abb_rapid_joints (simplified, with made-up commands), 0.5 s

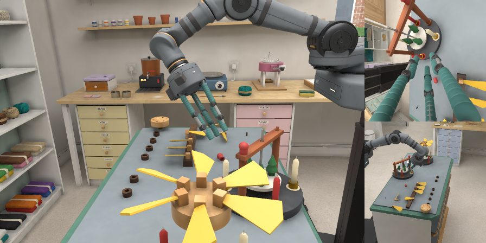R joints -39 35 61 63 -10 106 14, 512 240 974, -50 36 -78, 73 66 -17, 36. Torso joints 822. Base. Camera 526 959 1256, 11 -94 -33, -99 -10 -4
MoveAbsJ [-39.3,35.2,61.1,63.3,-10.0,105.5,14.0], v10, fine, tool0;
g_MoveTo 36.0;
Set_torso [822.4];
Set_base [0.0,0.0,0.0];

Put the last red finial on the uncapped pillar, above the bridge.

MoveAbsJ [-57.1,56.6,51.7,82.6,-9.8,72.4,17.7], v200, fine, tool0;
Set_base [0.0,0.1,0.0];
